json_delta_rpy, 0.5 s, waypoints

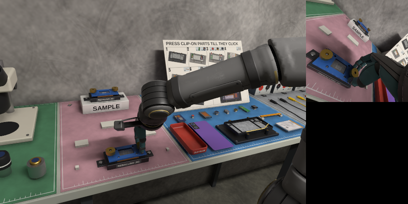R 427 -2 41, -1 0 -100, 78 -63 -1, 28, tips 13 18 105, 20 59 105, 5 59 105. Base. Camera 107 358 407, 57 -70 -43, -75 -65 7

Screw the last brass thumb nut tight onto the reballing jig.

{"arm": {"position": {"x": -1.1, "y": 0.5, "z": 1.5}, "rotation": {"roll": 0.1, "pitch": -0.8, "yaw": 69.2}, "thumb": {"thumb_x": 0.2, "thumb_y": 0.1, "thumb_z": 0.0}, "index": {"index_x": 0.0, "index_y": 0.9, "index_z": 0.0}, "middle": {"middle_x": 0.0, "middle_y": -0.3, "middle_z": -0.1}}}
